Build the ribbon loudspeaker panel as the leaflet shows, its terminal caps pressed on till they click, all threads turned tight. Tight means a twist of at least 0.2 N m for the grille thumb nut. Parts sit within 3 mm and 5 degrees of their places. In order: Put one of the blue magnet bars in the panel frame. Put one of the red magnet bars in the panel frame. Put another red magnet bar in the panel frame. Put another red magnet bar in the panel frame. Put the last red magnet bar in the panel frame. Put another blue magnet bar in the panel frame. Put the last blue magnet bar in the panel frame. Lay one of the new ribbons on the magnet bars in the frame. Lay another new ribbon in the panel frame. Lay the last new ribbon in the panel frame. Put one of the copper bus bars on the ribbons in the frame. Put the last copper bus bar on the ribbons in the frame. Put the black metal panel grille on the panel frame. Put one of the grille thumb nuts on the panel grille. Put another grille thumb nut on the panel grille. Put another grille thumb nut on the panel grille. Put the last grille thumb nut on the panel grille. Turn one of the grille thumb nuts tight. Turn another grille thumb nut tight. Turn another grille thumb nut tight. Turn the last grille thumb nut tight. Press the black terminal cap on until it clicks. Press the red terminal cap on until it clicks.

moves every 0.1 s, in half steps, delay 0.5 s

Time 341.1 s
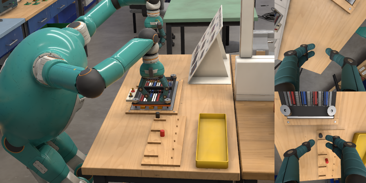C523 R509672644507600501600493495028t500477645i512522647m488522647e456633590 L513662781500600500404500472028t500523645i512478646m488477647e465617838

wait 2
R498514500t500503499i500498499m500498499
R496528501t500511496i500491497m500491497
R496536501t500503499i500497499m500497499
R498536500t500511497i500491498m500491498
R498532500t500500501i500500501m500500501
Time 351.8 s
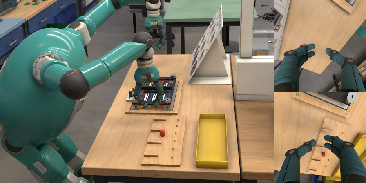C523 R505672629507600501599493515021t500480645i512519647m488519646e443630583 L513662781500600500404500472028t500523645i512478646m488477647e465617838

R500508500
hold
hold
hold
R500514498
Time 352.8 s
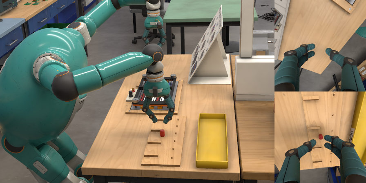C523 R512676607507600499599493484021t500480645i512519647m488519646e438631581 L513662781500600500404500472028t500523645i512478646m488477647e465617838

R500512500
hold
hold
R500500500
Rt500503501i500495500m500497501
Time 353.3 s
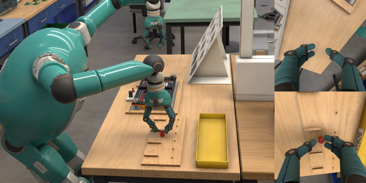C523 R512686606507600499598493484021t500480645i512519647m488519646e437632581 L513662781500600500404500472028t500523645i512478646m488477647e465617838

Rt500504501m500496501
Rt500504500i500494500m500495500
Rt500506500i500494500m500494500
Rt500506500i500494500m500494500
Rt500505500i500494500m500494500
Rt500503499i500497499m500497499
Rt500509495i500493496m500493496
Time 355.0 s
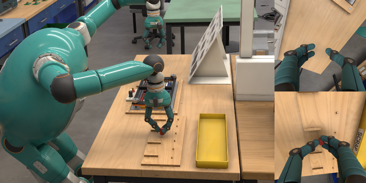C523 R512684606507600499598493484004t500489645i512509646m488511646e437631581 L513662781500600500404500472028t500523645i512478646m488477647e465617838

R467500621500454502500
R465500621500456502500e566510536
R467500621500456502500e574508544
R467498621500454502500e581512555
R467500621500454502500e583510565
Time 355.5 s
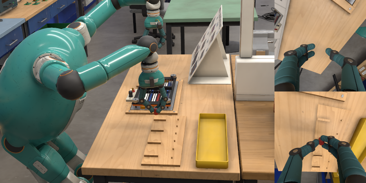C523 R507673626507600500599493509004t500489645i512509646m488511646e443631583 L513662781500600500404500472028t500523645i512478646m488477647e465617838

R468498623502456500500e583510579
R467498621502456500500e574492585
R467498621502454500500e565476589
R469500620502456500500e561482600
R470500616502458500500
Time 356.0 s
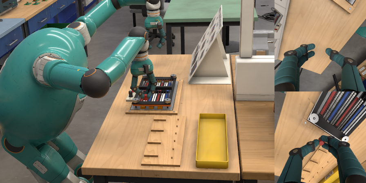C523 R498673660505600502587494549004t500489645i512509646m488511646e462634594 L513662781500600500404500472028t500523645i512478646m488477647e465617838

R472502606502462500500
R481512569502474500500
R490522533502486500500
R498518509
hold
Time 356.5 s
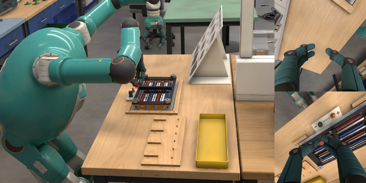C523 R490673693504600505559494581004t500489645i512509646m488511646e483632618 L513662781500600500404500472028t500523645i512478646m488477647e465617838

R500500500
hold
hold
hold
hold
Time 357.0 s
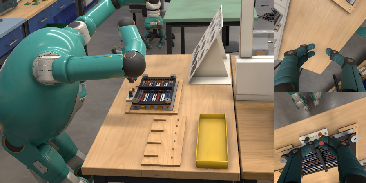C523 R485676709503600506541493591004t500489645i512509646m488511646e490634633 L513662781500600500404500472028t500523645i512478646m488477647e465617838

R500510500500500498500
R500520502
R500524502500500498500
R500520500
R498516500
R498512500
R500510500
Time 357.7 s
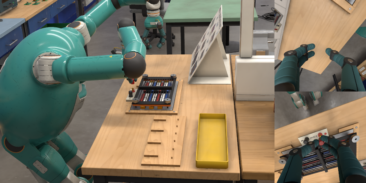C523 R485677709504600506541493591004t500489645i512509646m488511646e490634633 L513662781500600500404500472028t500523645i512478646m488477647e465617838

R500508500
R500508500
R500508500
hold
hold
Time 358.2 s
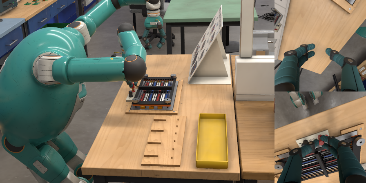C523 R485682710505600506541493591004t500489645i512509646m488511646e490637633 L513662781500600500404500472028t500523645i512478646m488477647e465617838

hold
R500504500
R500510500i500490496m500486494
R500512500
R502512500
R502512500
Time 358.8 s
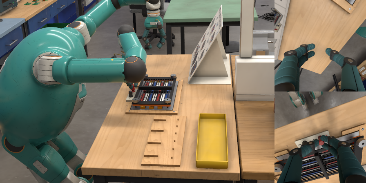C523 R485684710505600506541493591004t500489645i512509646m488511646e490639633 L513662781500600500404500472028t500523645i512478646m488477647e465617838

R500516500498500500500
hold
hold
R502506502
R502500502
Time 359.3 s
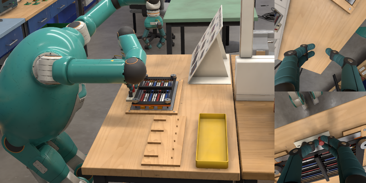C523 R485685710505600506541492591003t500489645i512509646m488511646e490640632 L513662781500600500404500472028t500523645i512478646m488477647e465617838

R502496502
R502492502
R502492500
hold
hold
R502498502t500507497i500495498m500493497
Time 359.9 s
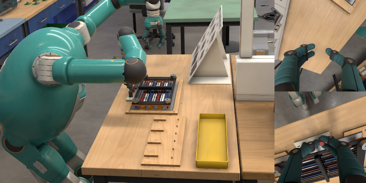C523 R485686710504600505541493591003t500489644i512508646m488510646e490640633 L513662781500600500404500472028t500523645i512478646m488477647e465617838

R502500502t500499500i500499500m500499500
Rt500499500i500502500m500502500
Rt500498500i500503500m500503500
Rt500497500i500504500m500504500
R502496500t500492500i500511500m500508500
R500478498500502500500t500483500i500521500m500516500
R500456488500506500500t500480500i500524500m500520500
R500448457500522502500i500516500e483462458 L500500500
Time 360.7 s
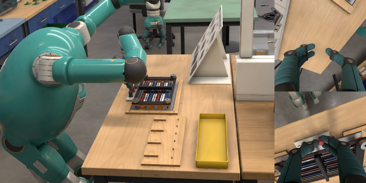C523 R485685710504600505541493591007t500487645i512509646m488512647e490640633 L513662781500600500404500472028t500523645i512478646m488477647e465617838

R501450424501542504500
R502464400501556504500
R504476387499562504500
R503486385499564506500
R503486385499564506500e417484401
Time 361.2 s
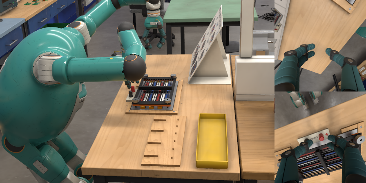C523 R486679708505600505544493589046t500468645i512531647m488530647e490637632 L513662781500600500404500472028t500523645i512478646m488477647e465617838

R503484385499564504500e406476407
R503484385499564504500
R503484385499562504500
R504484387498562502500
R504484387498564502500
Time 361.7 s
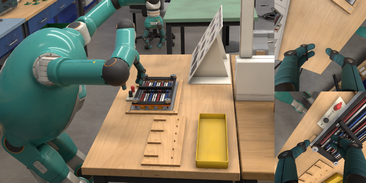C523 R486671679503600504585495553055t500464645i512536647m488535647e476631608 L513662781500600500404500472028t500523645i512478646m488477647e465617838

R504484387497564505500
R504484389496562503500
R504486397498556502500
R503488422498542500500
R502492451498528500500
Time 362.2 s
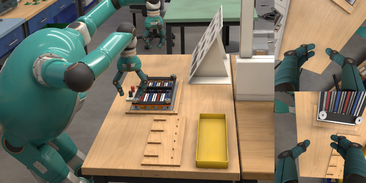C523 R487667648502600502600498496055t500464645i512536647m488536647e448626586 L513662781500600500404500472028t500523645i512478646m488477647e465617838

R503498475498514500500
R500500492498504500500
R500500500
hold
hold
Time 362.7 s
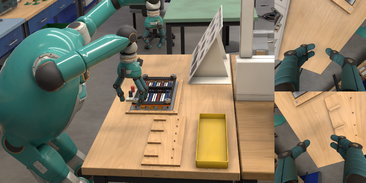C523 R487663622500600501586500449055t500464645i512536647m488536647e427621581 L513662781500600500404500472028t500523645i512478646m488477647e465617838

hold
hold
hold
hold
hold
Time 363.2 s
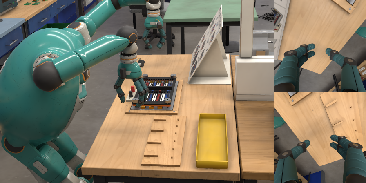C523 R487663620500600500584500446055t500464645i512536647m488536647e425621580 L513662781500600500404500472028t500523645i512478646m488477647e465617838

hold
hold
hold
hold
hold
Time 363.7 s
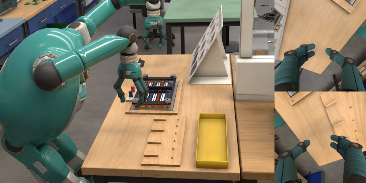C523 R487663620500600500584500446055t500464645i512536647m488536647e425621580 L513662781500600500404500472028t500523645i512478646m488477647e465617838

hold
hold
hold
hold
hold
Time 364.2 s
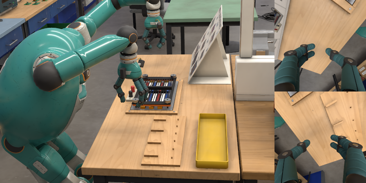C523 R487663620500600500584500446055t500464645i512536647m488536647e425621580 L513662781500600500404500472028t500523645i512478646m488477647e465617838

done
